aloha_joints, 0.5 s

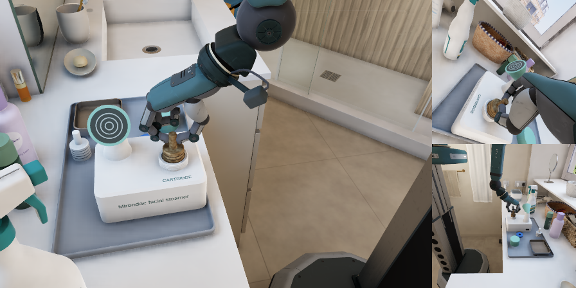R joints 4 73 113 -47 0, 522 -20 964, 7 0 -100, 99 -8 7, 1, tips 18 34 107, 19 57 108, 6 45 63. Torso joints 976. Base. Camera 498 416 1344, -8 -75 -66, -100 7 4
[0.076, 1.279, 1.972, -0.823, 0.005, 0.02, 0.018, 0.034, 0.107, 0.019, 0.057, 0.108, 0.006, 0.045, 0.063, 0.976, 0.000, 0.000, 0.000]

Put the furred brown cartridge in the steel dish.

[0.179, 1.197, 1.888, -0.661, 0.003, 0.00, 0.020, 0.048, 0.099, 0.021, 0.044, 0.099, 0.006, 0.045, 0.063, 0.976, 0.000, 0.000, 0.000]
